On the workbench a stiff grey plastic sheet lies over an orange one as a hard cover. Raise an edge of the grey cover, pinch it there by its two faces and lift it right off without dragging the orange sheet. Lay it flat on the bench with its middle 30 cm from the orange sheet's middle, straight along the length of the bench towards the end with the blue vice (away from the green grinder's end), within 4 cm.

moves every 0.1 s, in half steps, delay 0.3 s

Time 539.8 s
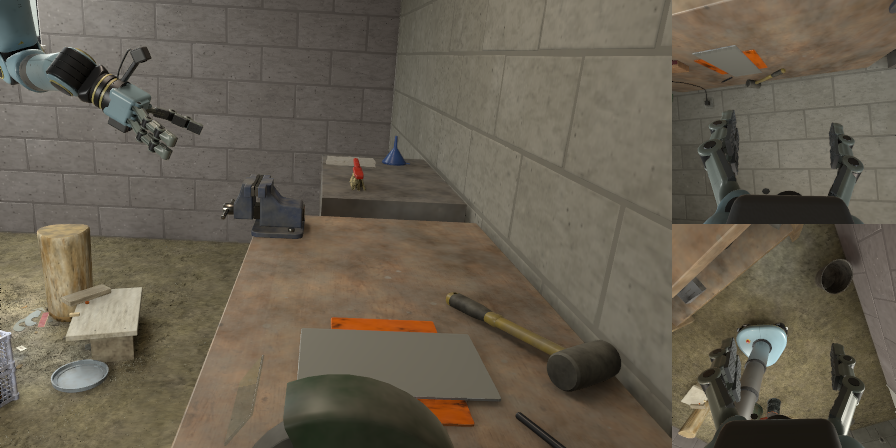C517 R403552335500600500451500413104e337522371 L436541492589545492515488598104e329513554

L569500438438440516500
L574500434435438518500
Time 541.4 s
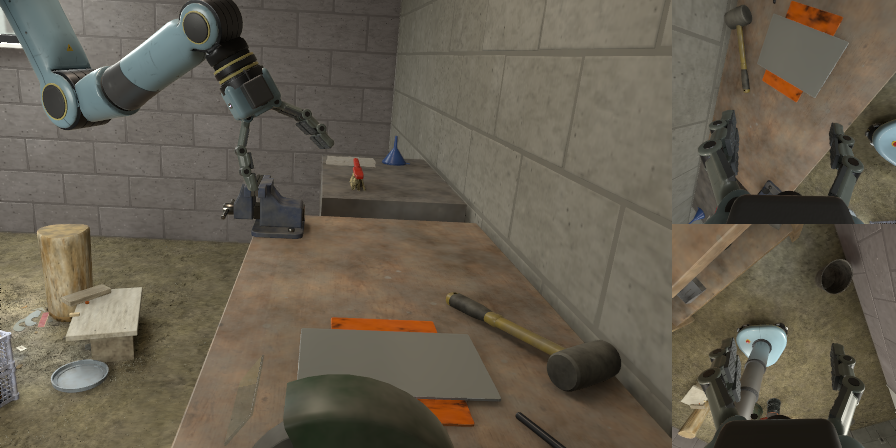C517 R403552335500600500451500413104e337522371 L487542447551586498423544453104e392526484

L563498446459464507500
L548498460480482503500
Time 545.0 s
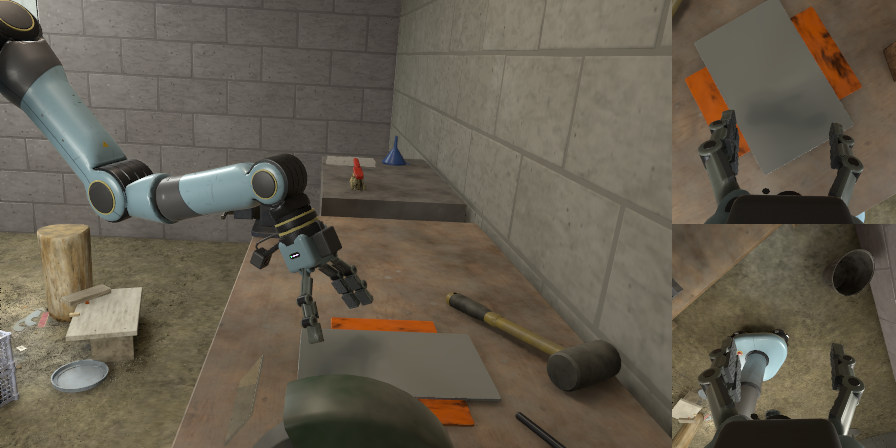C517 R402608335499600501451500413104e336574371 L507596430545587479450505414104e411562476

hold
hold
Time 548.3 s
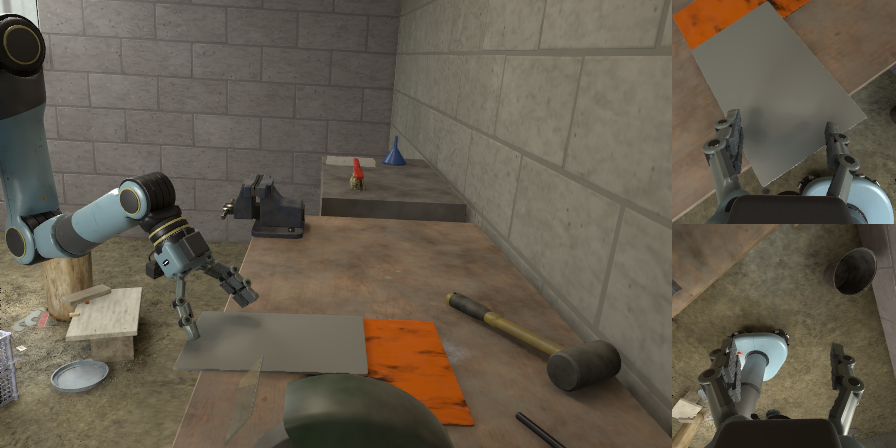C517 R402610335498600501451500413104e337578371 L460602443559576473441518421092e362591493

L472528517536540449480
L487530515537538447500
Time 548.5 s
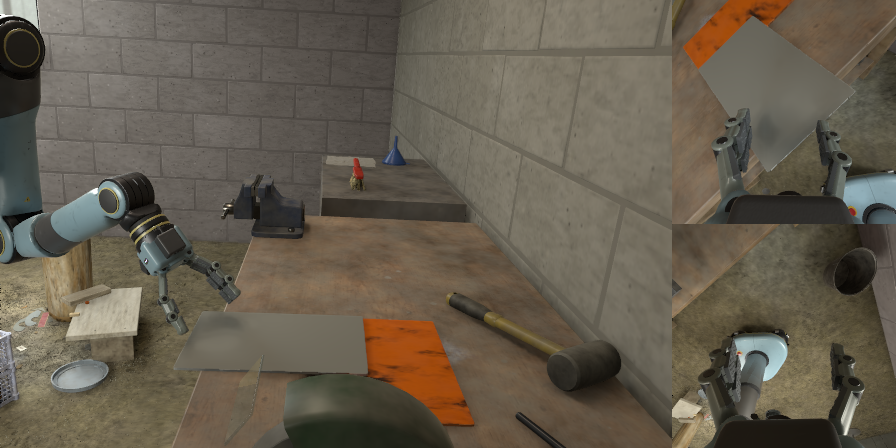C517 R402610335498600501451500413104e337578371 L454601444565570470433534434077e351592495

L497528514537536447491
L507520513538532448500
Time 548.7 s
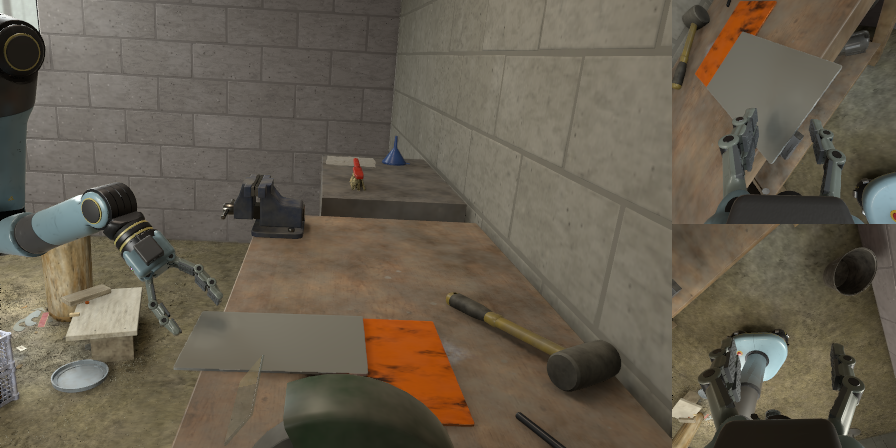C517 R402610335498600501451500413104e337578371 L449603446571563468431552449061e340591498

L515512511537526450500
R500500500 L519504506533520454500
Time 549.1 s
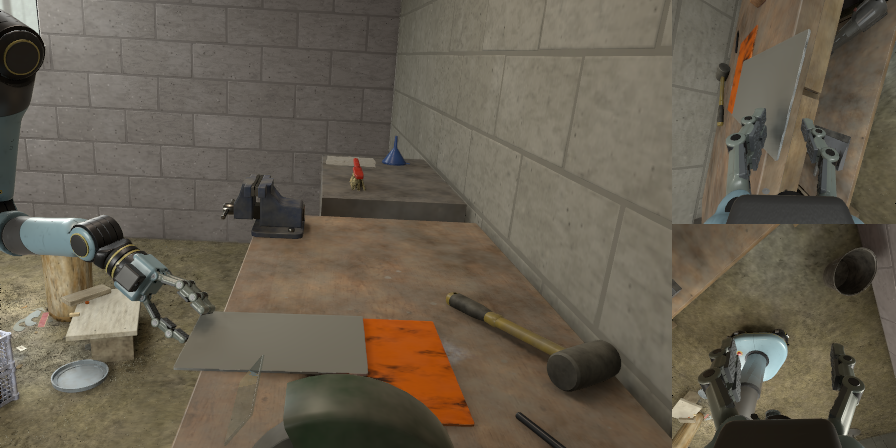C517 R402610335498600501451500413104e337578371 L449608448582543463448584484047e331588507

L517498503514506480500
L509498500506502490500
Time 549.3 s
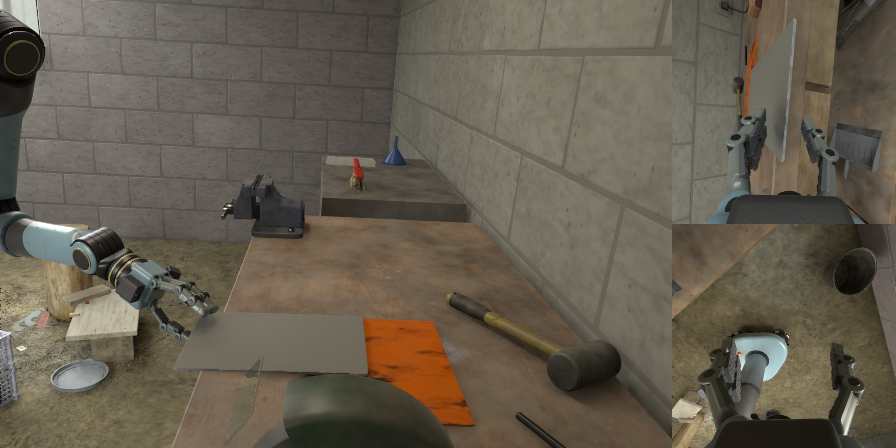C517 R402610335498600501451500413104e337578371 L450609449586534461462593498047e331588510

hold
L500500500500500500500
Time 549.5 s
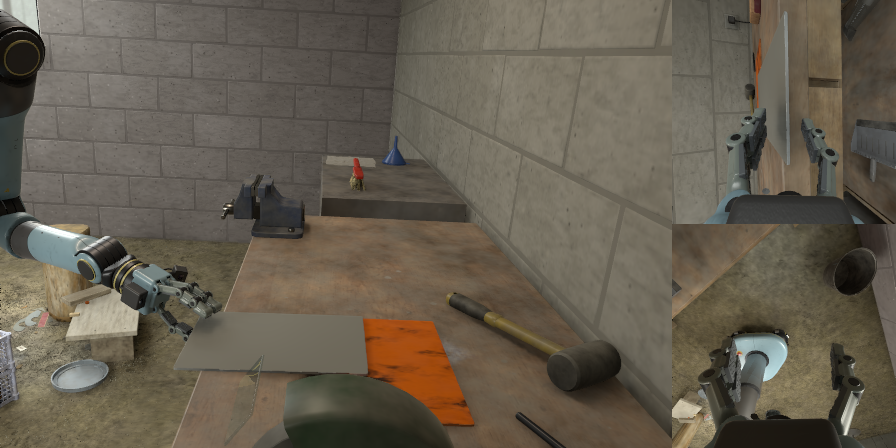C517 R402610335498600501451500413104e337578371 L453609449587527460473596507047e333588511

hold
hold
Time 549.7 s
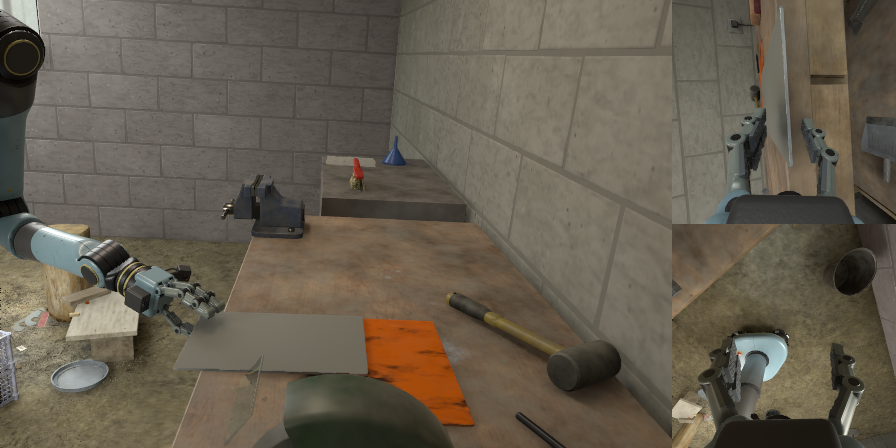C517 R402610335498600501451500413104e337578371 L454609449588524460478597510047e334589511

L495488502
L489476503497500501488
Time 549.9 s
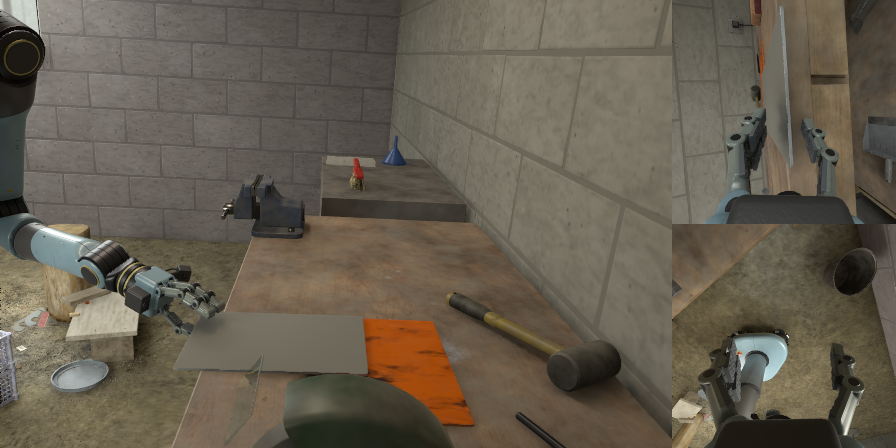C517 R402610335498600501451500413104e337578371 L454609449588524460478597510047e334589511

L492466502494500499500
L499464502492500498460
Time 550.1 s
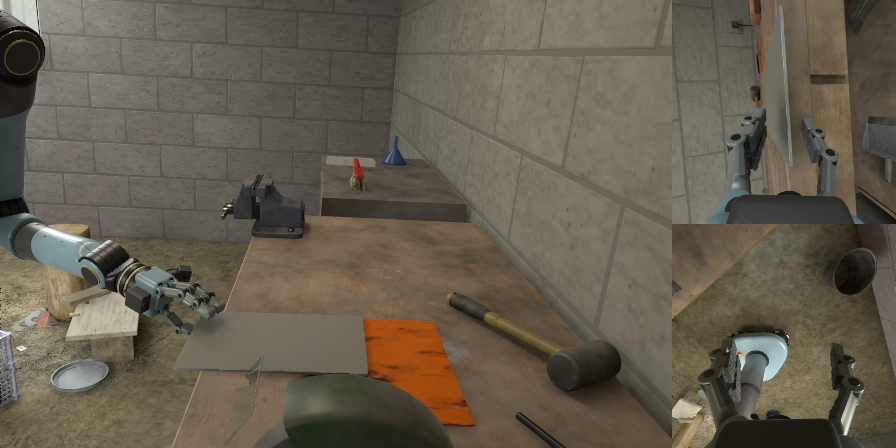C517 R402610335498600501451500413104e337578371 L454609449588524460478597510047e334589511

L504462500490498497460
L507462499490498497500
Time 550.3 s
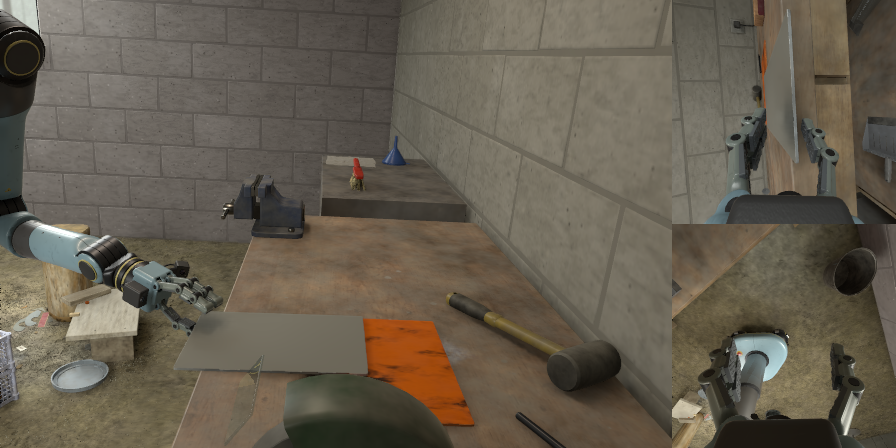C517 R402610335498600501451500413104e337578371 L453606450588524459478597509044e333588512

L505466498490498497500
L505468498491500495500
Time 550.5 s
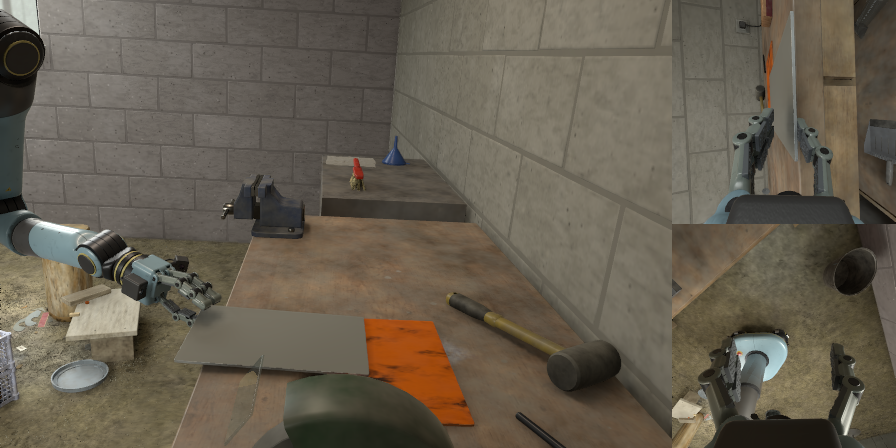C517 R402610335498600501451500413104e337578371 L453602450588522459478597506021e333588513

L507462499490498494500
L511454501488498493500
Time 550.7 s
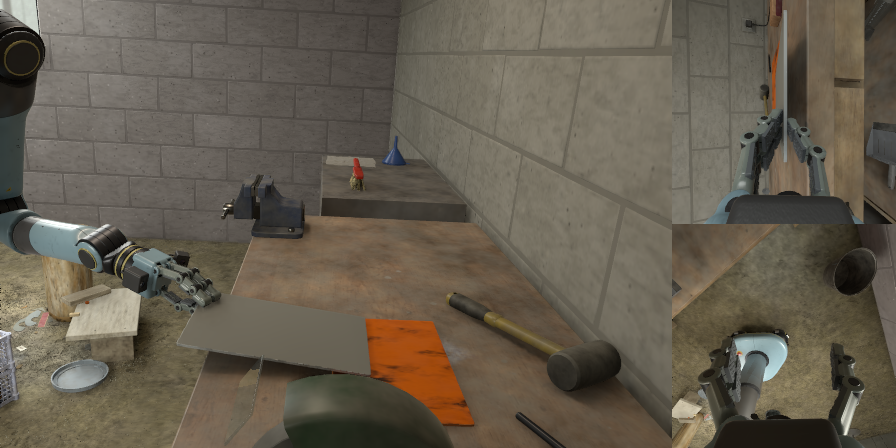C517 R402610335498600501451500413104e337578371 L454599450589520459479598503005e333588513

L512440502487496490500
L511432504486496488500
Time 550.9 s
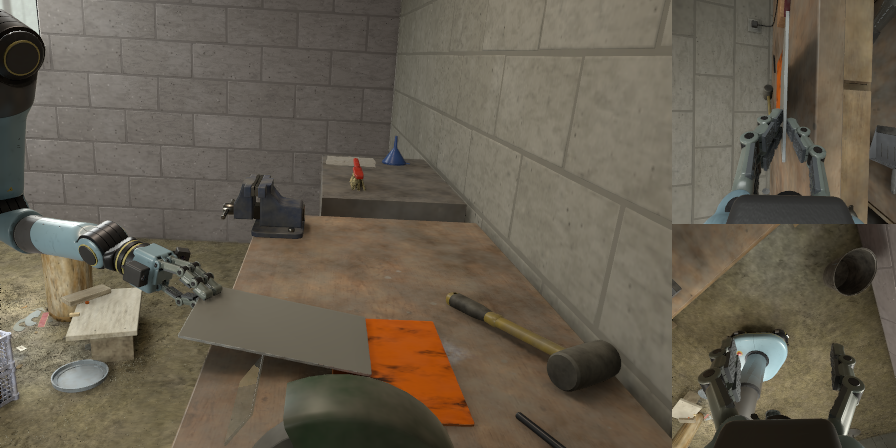C517 R402610335498600501451500413104e337578371 L454596450589517458481598500004e333588513

L508428507
L503434511
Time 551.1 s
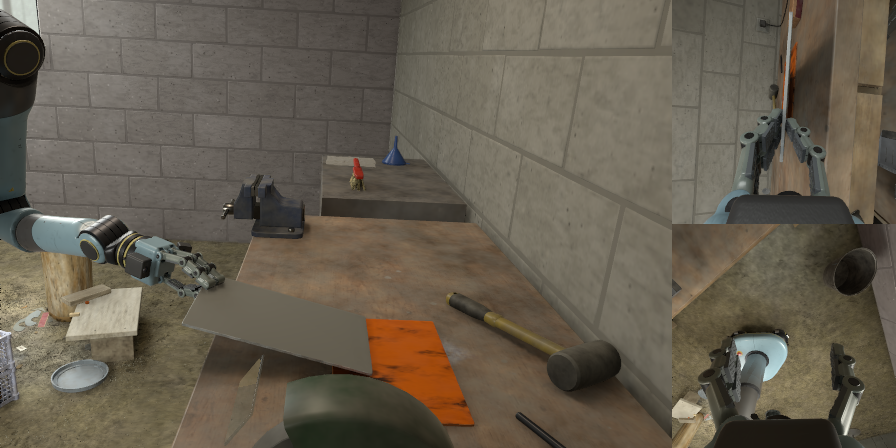C517 R402610335498600501451500413104e337578371 L455591450590514458483598495004e334588513

L500444516498500495500
L499460518
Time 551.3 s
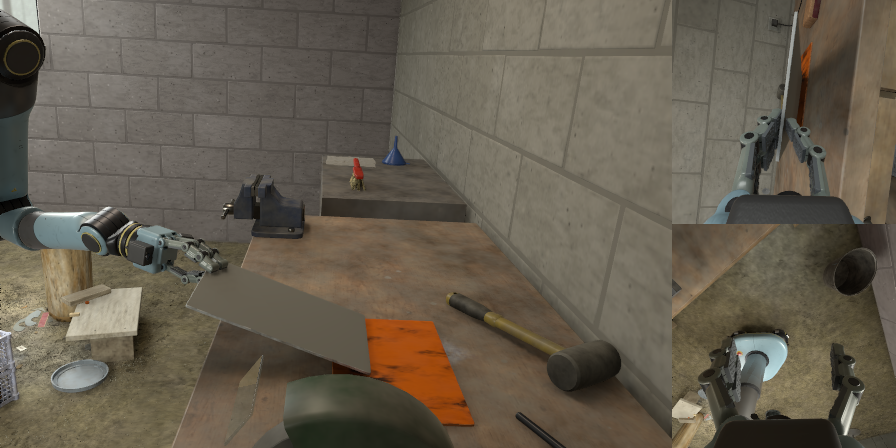C517 R402610335498600501451500413104e337578371 L456584450591509459486599491005e335589513

L499478511
hold
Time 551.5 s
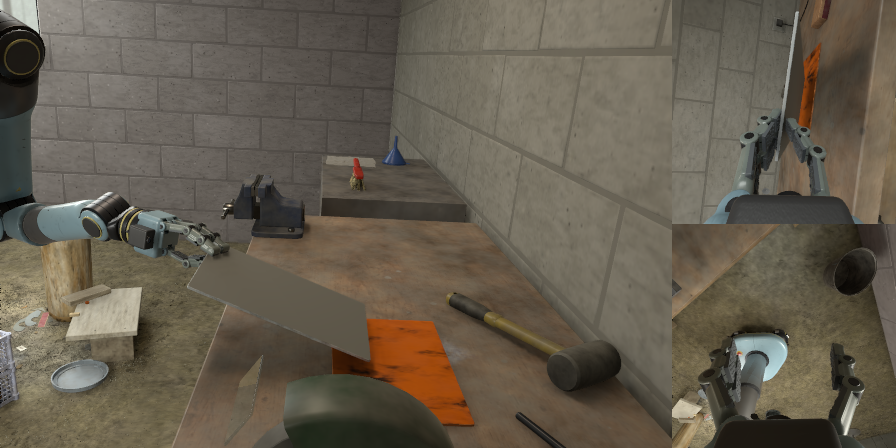C517 R402610335498600501451500413104e337578371 L457577452591509459486599491004e337589515

hold
L500498500
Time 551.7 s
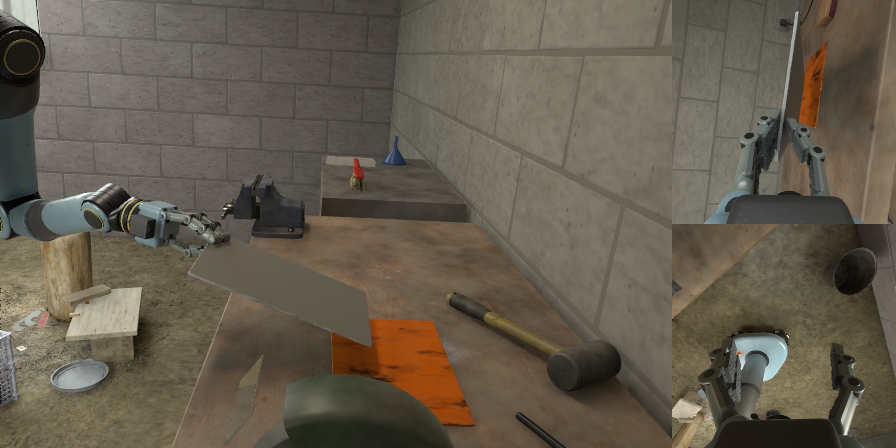C517 R402610335498600501451500413104e337578371 L457574454591508459487599491004e339588518

hold
L503498511497498496500
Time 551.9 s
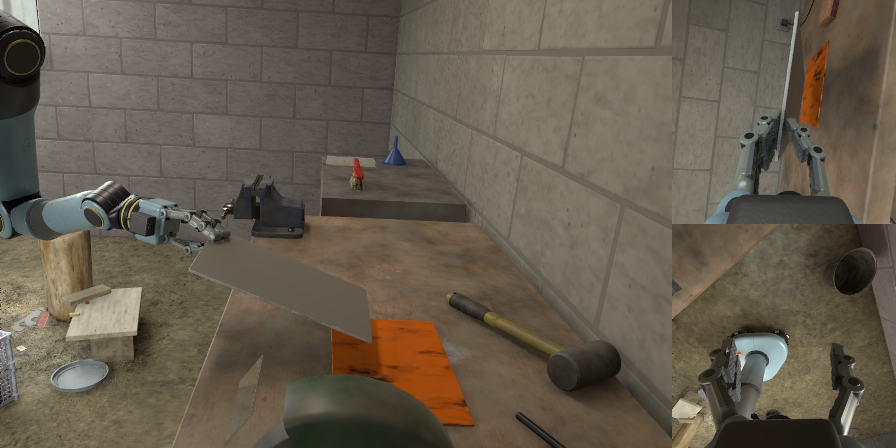C517 R402610335498600501451500413104e337578371 L457574454591508459487599490004e339588519

L507496529496498495500
L517496555497494496500
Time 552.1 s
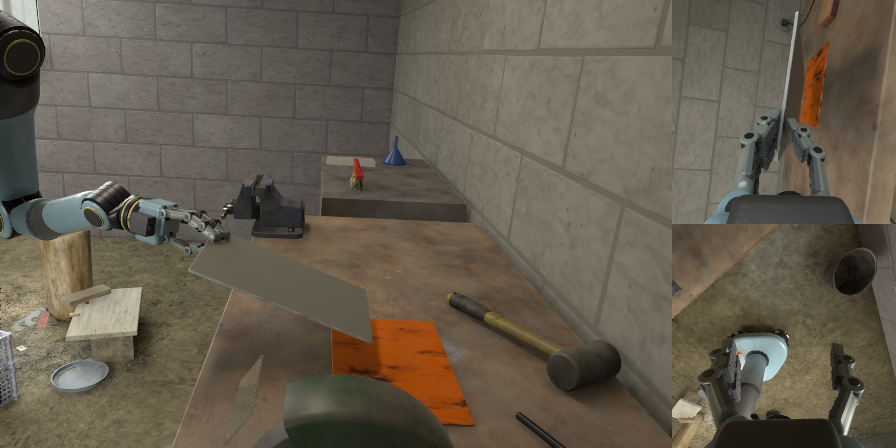C517 R402610335498600501451500413104e337578371 L457574454591508459487599490004e339588519

L530494581501486498500
L542494597503480499500
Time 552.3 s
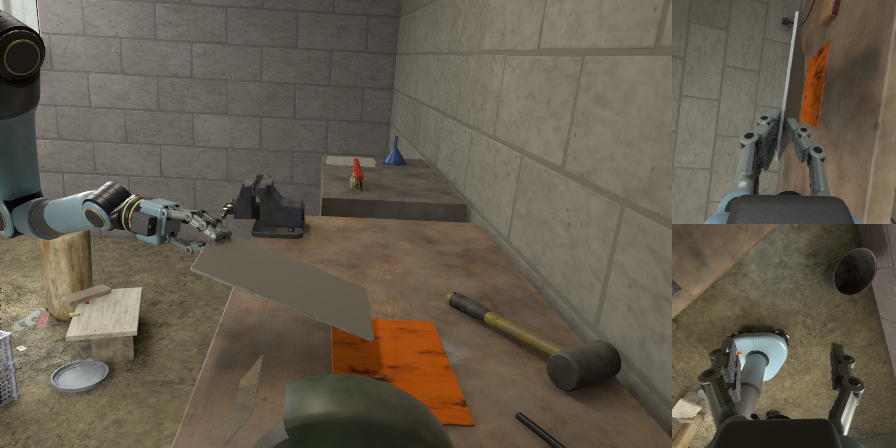C517 R402610335498600501451500413104e337578371 L457574455591507460488599490004e340588520

L550496604501478498500
L556502605499480497500
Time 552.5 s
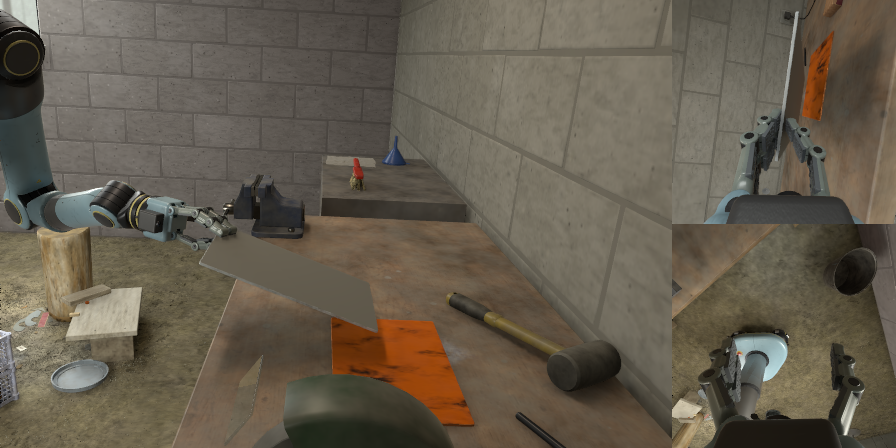C517 R402610335498600501451500413104e337578371 L459574461592507462488599489004e343586529

L561508603499482497500
L566514599500484496500
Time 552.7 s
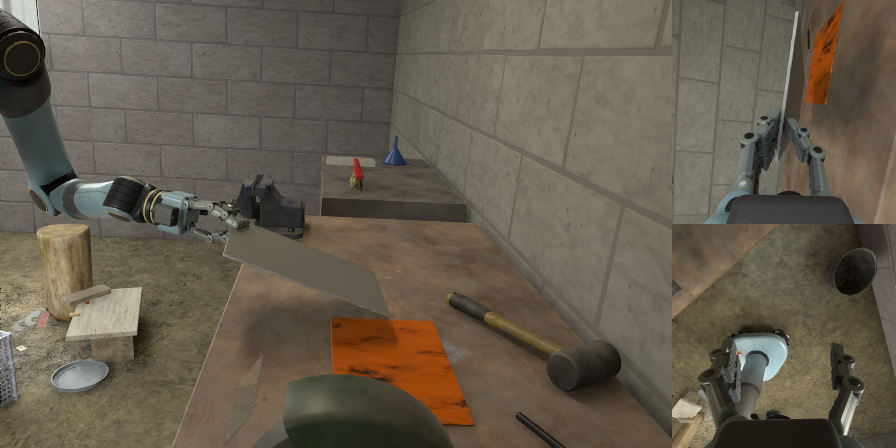C517 R402610335498600501451500413104e337578371 L464573471595508468488599489004e350581541

L569518594500484496500
L573528587499484497500
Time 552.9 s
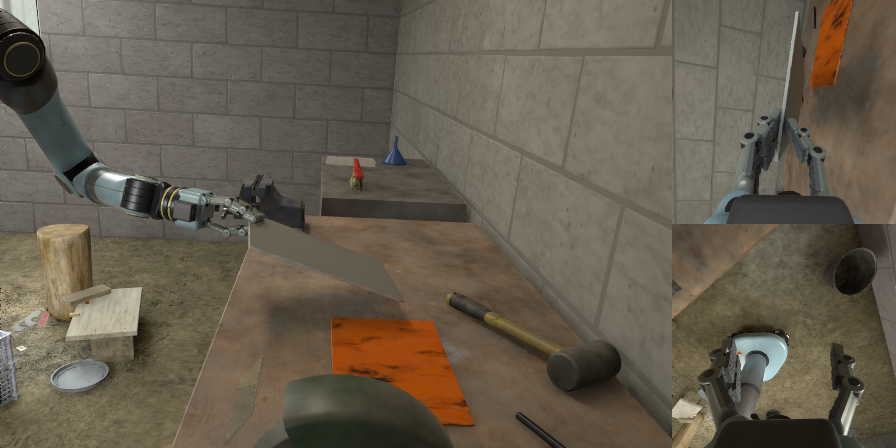C517 R402610335498600501451500413104e337578371 L469574482596508474489599488004e358573552

L576536577499486497500
L568538559499490497500
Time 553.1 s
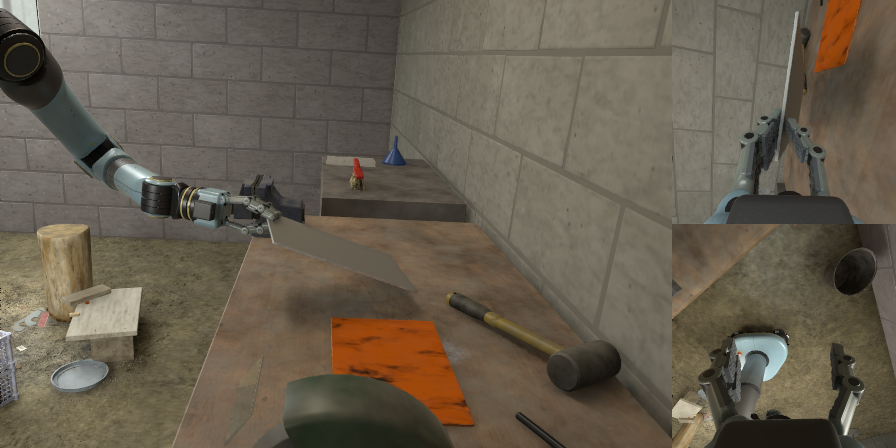C517 R402610335498600501451500413104e337578371 L476576491597507479490599488004e366565561

L550536533
L527534513501498503500
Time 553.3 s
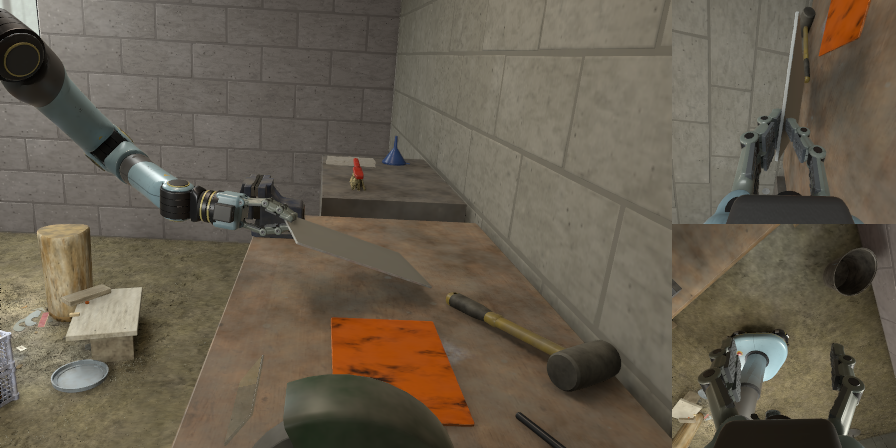C517 R402610335498600501451500413104e337578371 L484579499598508483490599487004e370561564

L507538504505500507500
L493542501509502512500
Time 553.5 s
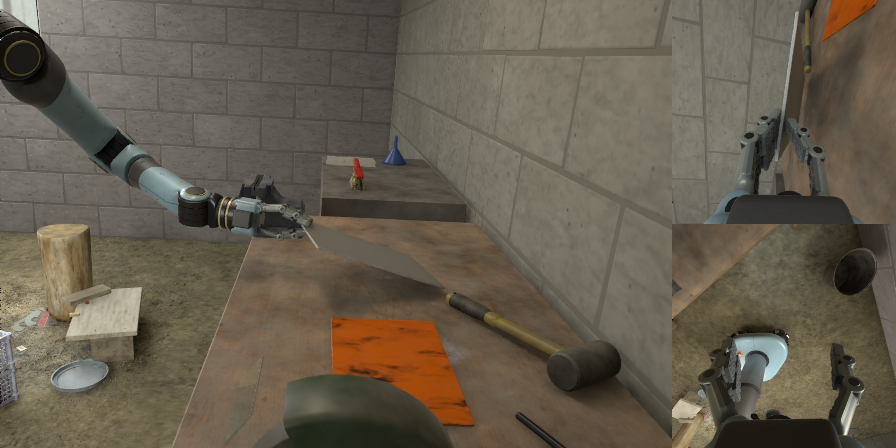C517 R402610335498600501451500413104e337578371 L491583505599507486491599486004e373562562

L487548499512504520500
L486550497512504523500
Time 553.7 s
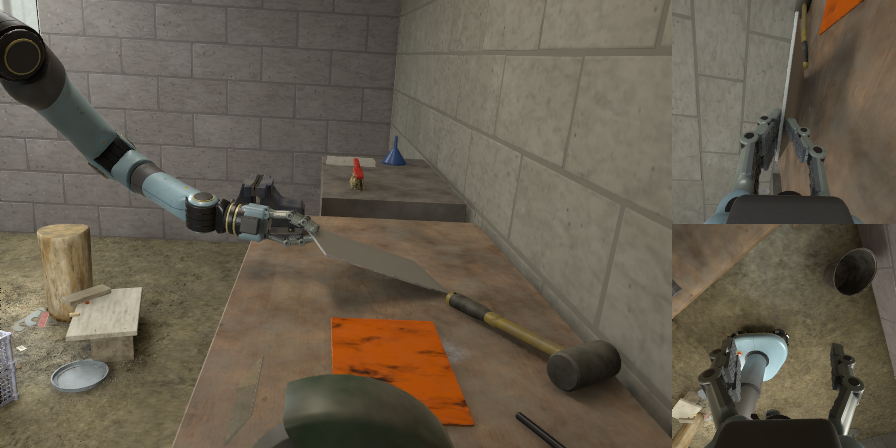C517 R402610335498600501451500413104e337578371 L493587505599509486490599487004e374564559

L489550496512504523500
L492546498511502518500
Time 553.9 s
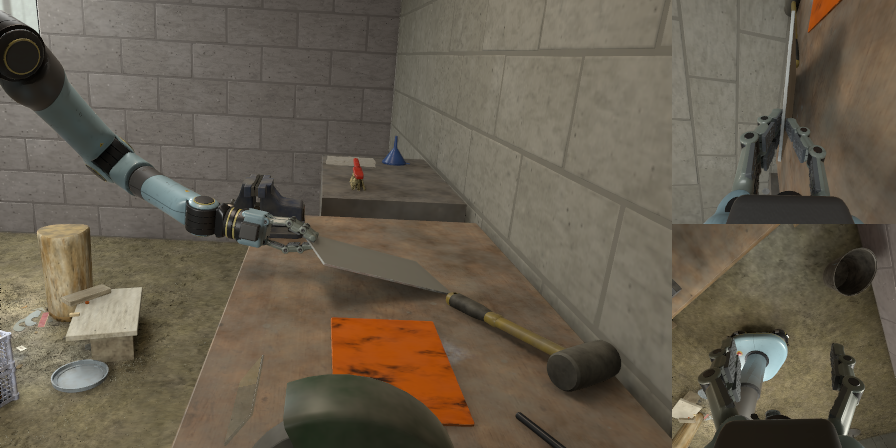C517 R402610335498600501451500413104e337578371 L492591505598514486485598491004e373565558

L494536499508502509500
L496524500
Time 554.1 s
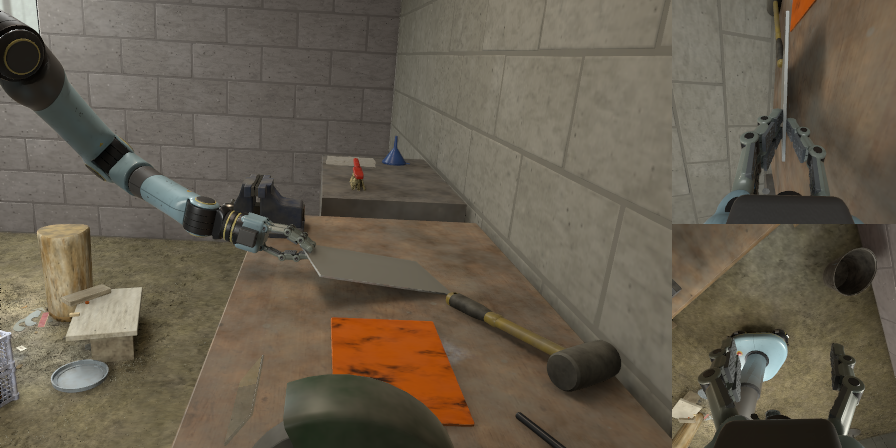C517 R402610335498600501451500413104e337578371 L491597505596523485477597496004e372565559

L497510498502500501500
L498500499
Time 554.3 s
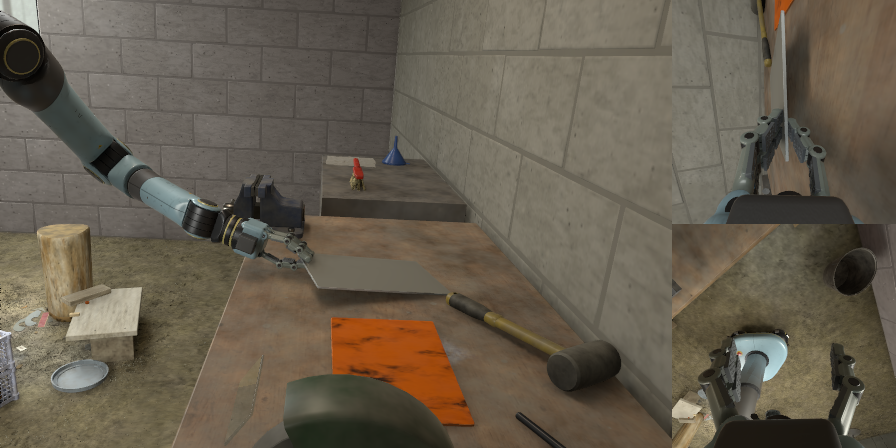C517 R402610335498600501451500413104e337578371 L490601505595528485471596499004e372567557

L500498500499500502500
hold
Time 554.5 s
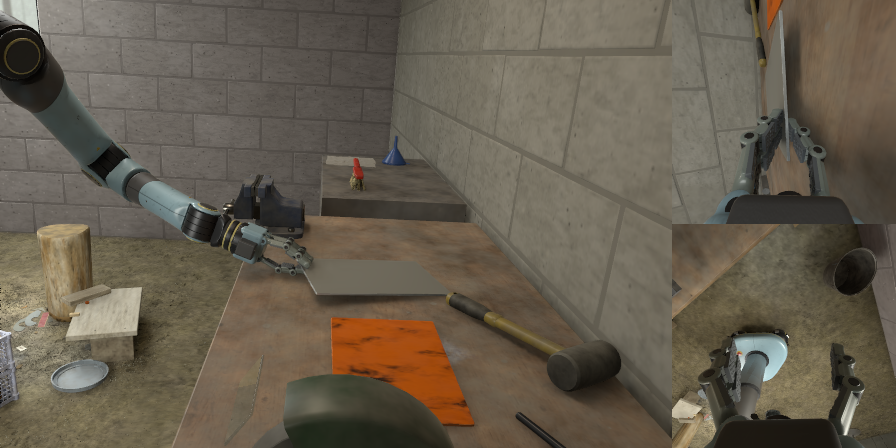C517 R402610335498600501451500413104e337578371 L490604505595529485471596501004e371568556

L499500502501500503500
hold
